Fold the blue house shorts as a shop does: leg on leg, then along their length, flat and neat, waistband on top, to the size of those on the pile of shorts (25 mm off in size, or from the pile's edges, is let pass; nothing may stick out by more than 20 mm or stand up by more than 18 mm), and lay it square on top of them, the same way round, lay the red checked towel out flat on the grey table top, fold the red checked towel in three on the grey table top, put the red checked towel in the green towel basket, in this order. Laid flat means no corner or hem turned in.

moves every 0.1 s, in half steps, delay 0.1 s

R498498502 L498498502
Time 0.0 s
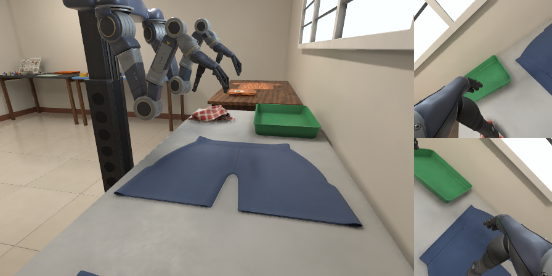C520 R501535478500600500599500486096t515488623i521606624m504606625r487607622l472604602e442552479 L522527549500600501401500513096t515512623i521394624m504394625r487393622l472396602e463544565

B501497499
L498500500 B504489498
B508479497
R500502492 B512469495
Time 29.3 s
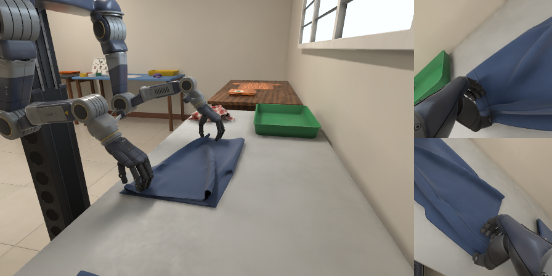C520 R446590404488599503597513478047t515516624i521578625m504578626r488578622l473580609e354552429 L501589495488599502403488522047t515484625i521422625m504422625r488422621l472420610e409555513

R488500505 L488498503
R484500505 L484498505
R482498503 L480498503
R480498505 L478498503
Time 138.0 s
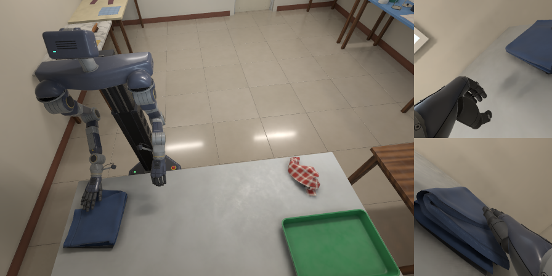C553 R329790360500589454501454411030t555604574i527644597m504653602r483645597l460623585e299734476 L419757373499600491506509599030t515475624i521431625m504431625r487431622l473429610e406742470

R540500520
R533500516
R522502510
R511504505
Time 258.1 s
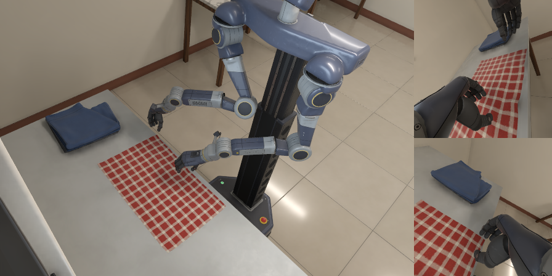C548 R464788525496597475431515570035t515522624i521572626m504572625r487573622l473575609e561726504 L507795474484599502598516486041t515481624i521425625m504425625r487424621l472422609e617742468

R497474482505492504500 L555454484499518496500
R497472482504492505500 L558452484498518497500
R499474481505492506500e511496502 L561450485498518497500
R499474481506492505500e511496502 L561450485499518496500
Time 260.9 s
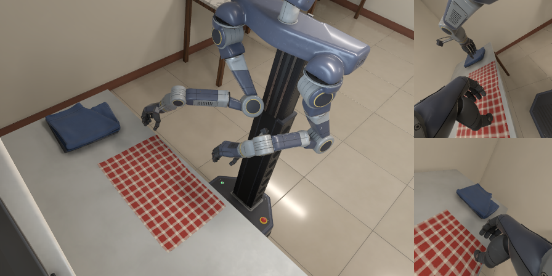C548 R460771508493598483415503552035t515522624i521572626m504572625r487573622l473575609e564724503 L543765463493600505586509449041t515481624i521425625m504425625r487424621l472422609e635736475

R484490432491468494500e472510496
R485486422492460496500e468514497
R485482416493454498500e465514496
R490478413493448498500
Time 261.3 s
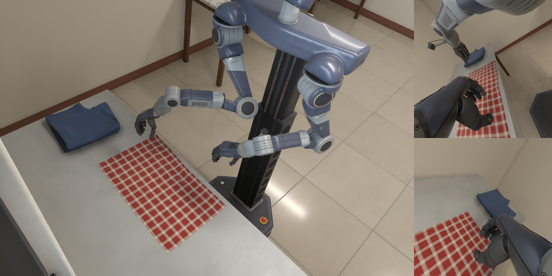C548 R456769491503597477404509527035t515522624i521572626m504572625r487573622l473575609e557726502 L543765463493600505586509449041t515481624i521425625m504425625r487424621l472422609e635737475

R495474409494442499500
R499474408495434504500
R507476412496430505500e454518512
R518478420499426506500e452518516
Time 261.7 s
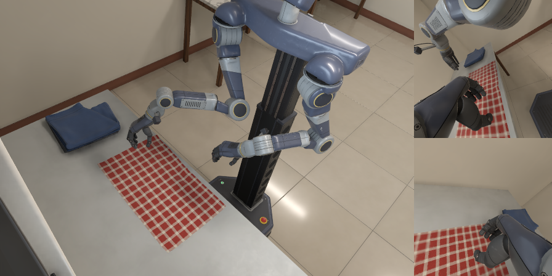C548 R455764471513597478402509480035t515522624i521572626m504572625r487573622l473575609e547730503 L543765463493600505586509449041t515481624i521425625m504425625r487424621l472422609e635736475

R525482429502422509500e453516517
R532488436501420512500e455516521
R539494449500420510500e457516522
R545500459500422510500e459516523
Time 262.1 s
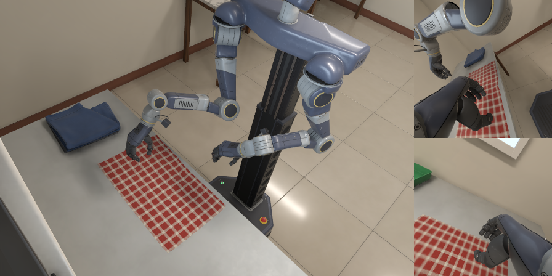C548 R462760455516598490431504428035t515522624i521572626m504572625r487573622l473575609e537733507 L543765463493600505586509449041t515481624i521425625m504425625r487424621l472422609e635736475

R547506470500424510500e465514526
R549512482497428510500e466512528
R548516492496432508500e470510527
R548518497494436505500e472510526
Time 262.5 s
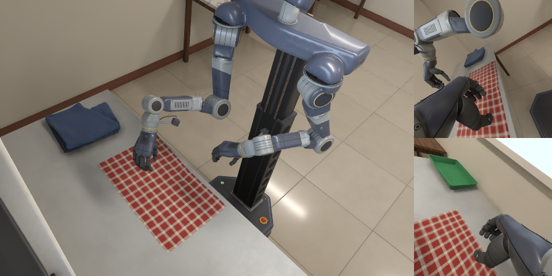C548 R472763450512599498481500402035t515522624i521572626m504572625r487573622l473575609e530736513 L543765463493600505586509449041t515481624i521425625m504425625r487424621l472422609e635736475

R544518502492442503500e476508525
R539518506493450500500e481506521
R534516509493460500500e484504519
R530514510493466500500e489504518
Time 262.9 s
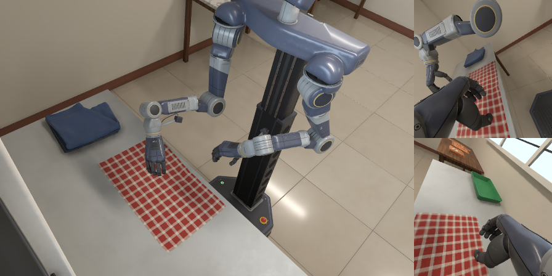C548 R481767450510599498523496403035t515522624i521572626m504572625r487573622l473575609e526738518 L543765463493600505586509449041t515481624i521425625m504425625r487424621l472422609e635736475

R526510508494474499500e490504513
R518506507496482498500e493502508
R511504504496490498500
hold
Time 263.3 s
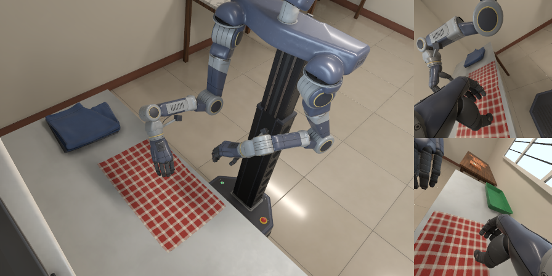C548 R485769451511599496540492409035t515522624i521572626m504572625r487573622l473575609e524738521 L543765463493600505586509449041t515481624i521425625m504425625r487424621l472422609e635736475

hold
hold
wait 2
B504495500
B513485500
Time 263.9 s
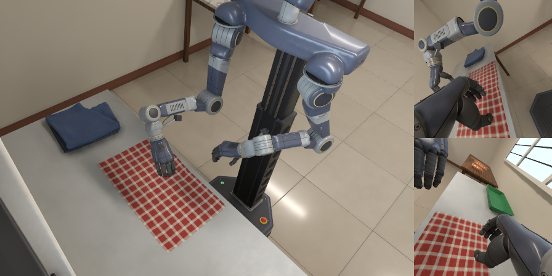C548 R486769451512599496540491409035t515522624i521572626m504572625r487573622l473575609e523738521 L543765463492600505586509449041t515481624i521425625m504425625r487424621l472422609e634736475

L497500502 B522474501
B529465501
B534458500
B536455500
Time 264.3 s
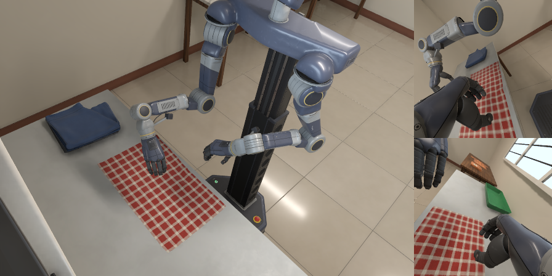C548 R470769453511599496541491409035t515522624i521572626m504572625r487573622l473575609e504738523 L527765465492600505586509449041t515481624i521425625m504425625r487424621l472422609e615736477

B536457501
B533461501
B527468500
B519477500
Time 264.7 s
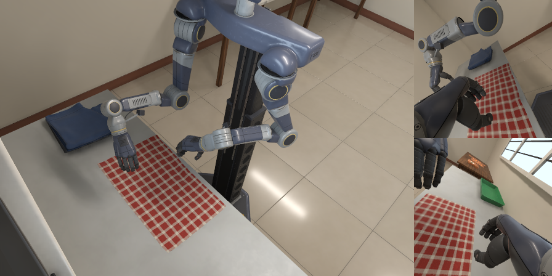C548 R444769456512599495541491409035t515522624i521572626m504572625r487573622l473575609e482738526 L502765468493600505586508449041t515481624i521425625m504425625r487424621l472422609e593736480

B510487500
hold
hold
hold
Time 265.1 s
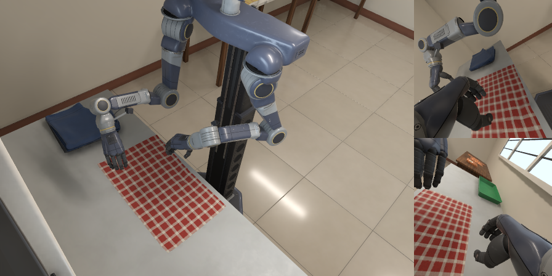C548 R439769457512599495541491409035t515522624i521572626m504572625r487573622l473575609e478738526 L497765469493600505586509449041t515481624i521425625m504425625r487424621l472422609e590736480

hold
hold
hold
hold
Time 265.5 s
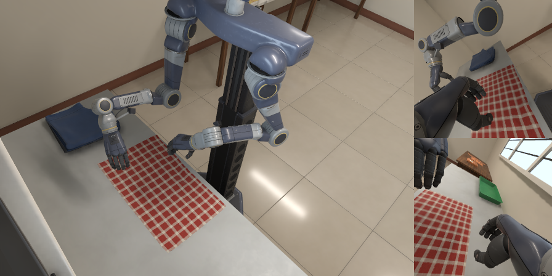C548 R439769456512599496541491409035t515522624i521572626m504572625r487573622l473575609e478738526 L497765469493600505586509449041t515481624i521425625m504425625r487424621l472422609e589736480

hold
hold
hold
R500502500 L500502500
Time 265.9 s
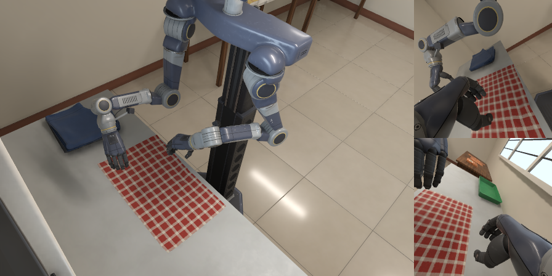C548 R439769456512599496541491409035t515522624i521572626m504572625r487573622l473575609e478738526 L497765469492600505586509449041t515481624i521425625m504425625r487424621l472422609e589736480

R498514501e499514498 L498514501e497514500
R500528503e499530498 L500528503e497530500
R501540502e500540500 L501540502e500540500
R503548500e501542502 L503548500e503540500
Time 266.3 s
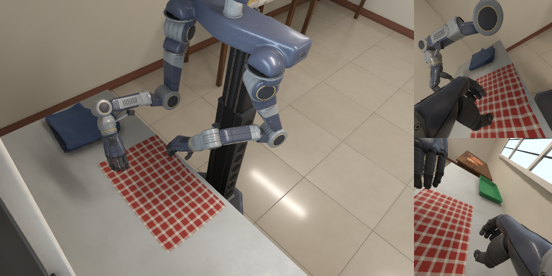C548 R439774456512599496541491409035t515522624i521572626m504572625r487573622l473575609e478744526 L497770469493600505586509449041t515481624i521425625m504425625r487424621l472422609e589742480

R501548502e501542502 L504548502e503540500
R501542502e500540500 L502544503e500540500
R501538502e500540500 L501540502e497540500
R501538502e500540500 L500538500e497542500
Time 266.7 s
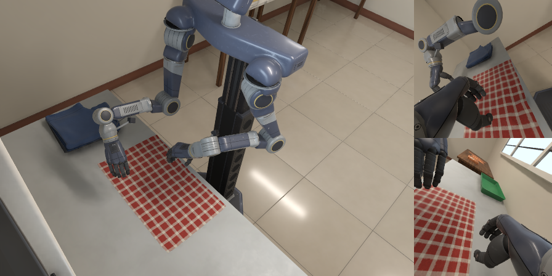C548 R439784456512599496541491409035t515522624i521572626m504572625r487573622l473575609e478753526 L497781469493600505586509449041t515481624i521425625m504425625r487424621l472422609e590751480

R501538502e500540500 L501538502e497542500
R501538502e499540498 L501538502e499542498
R501538502e499540498 L501538502e497542500
R501538502e499540498 L501538502e497542500
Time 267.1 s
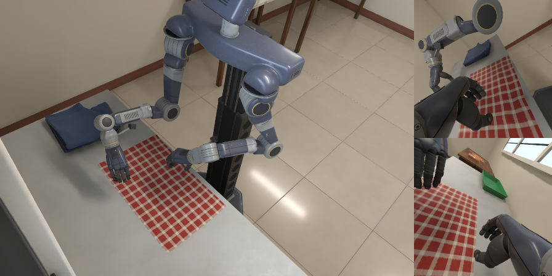C548 R439793456512599496541491409035t515522624i521572626m504572625r487573622l473575609e478762526 L497790469493600505586509449041t515481624i521425625m504425625r487424621l472422609e589760480

R501532502e499540498 L501532502e497542500
R501518502e498530497 L501518502e494534499
hold
L501500502
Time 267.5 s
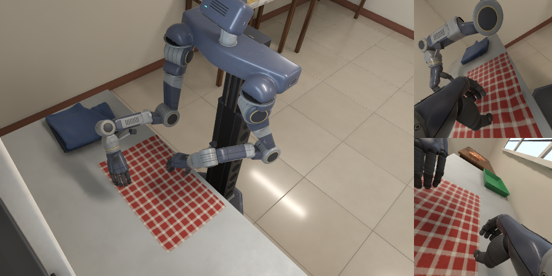C548 R439799456512599496541491409035t515522624i521572626m504572625r487573622l473575609e478768526 L497795469493600505586509449041t515481624i521425625m504425625r487424621l472422609e589767480

hold
hold
hold
R505518496501500502500
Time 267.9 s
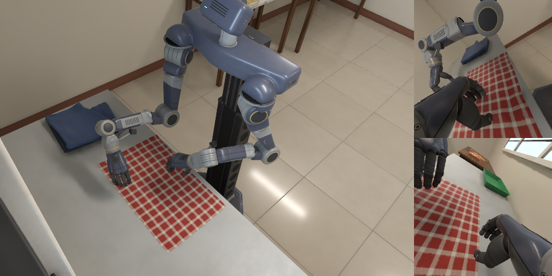C548 R439799456512599496541491409035t515522624i521572626m504572625r487573622l473575609e478768526 L497795469493600505586509449041t515481624i521425625m504425625r487424621l472422609e589766480

R508536491504498505500
R510546487505496506500
R510548487506496508500
R510546490506498508500
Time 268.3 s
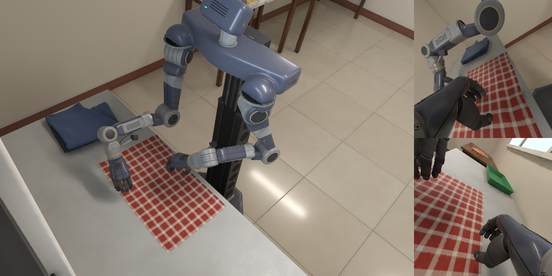C548 R441809454507600500543497410035t515522624i521572626m504572625r487573622l473575609e478768526 L497795469493600505586509449041t515481624i521425625m504425625r487424621l472422609e589766480

R510542493505498506500
R508536497
R504528499
R503522500
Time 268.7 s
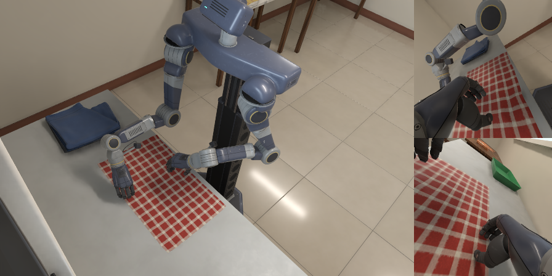C548 R442817453505600502544500410035t515522624i521572626m504572625r487573622l473575609e479769527 L497795469493600505586509449041t515481624i521425625m504425625r487424621l472422609e589766480

R500516500
R498508497
R494506495
R490504493m500501501
